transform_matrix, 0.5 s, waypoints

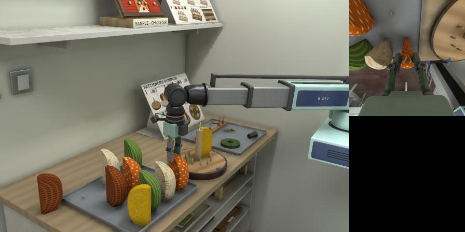R 543 531 136, 0 0 -100, -2 -100 0, 30. Base. Camera -81 1462 661, 53 -79 -32, -82 -56 2
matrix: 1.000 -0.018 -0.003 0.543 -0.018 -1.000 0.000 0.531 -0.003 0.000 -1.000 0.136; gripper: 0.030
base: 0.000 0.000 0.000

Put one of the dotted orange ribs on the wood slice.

matrix: 1.000 -0.008 -0.003 0.544 -0.008 -1.000 0.001 0.529 -0.003 -0.001 -1.000 0.166; gripper: 0.000
